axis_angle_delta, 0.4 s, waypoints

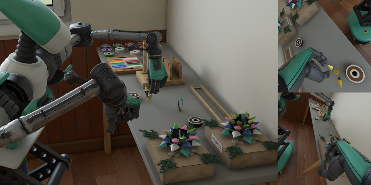R 415 -229 254, -8 8 -99, 25 97 6, 13, tips 17 27 106, 17 66 108, 6 44 74, -10 40 66, -22 39 59. L 457 434 78, -14 37 -92, -34 85 40, 21, tips 15 -29 125, 23 -65 126, 7 -64 126, -10 -40 66, -21 -39 59. Base. Camera 575 -1127 774, -10 90 -42, 99 11 0

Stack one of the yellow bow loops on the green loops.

right position: 0.0 0.0 0.0; thumb: 0.0 0.0 0.0; index: 0.0 0.0 0.0; middle: 0.0 0.0 0.0; ring: 0.0 0.0 0.0; little: 0.0 0.0 0.0
left position: -0.7 1.1 -3.9; thumb: 0.0 0.0 0.0; index: 0.0 0.0 0.0; middle: 0.0 0.0 0.0; little: 0.0 0.0 0.0
base: 0.0 0.0 0.0
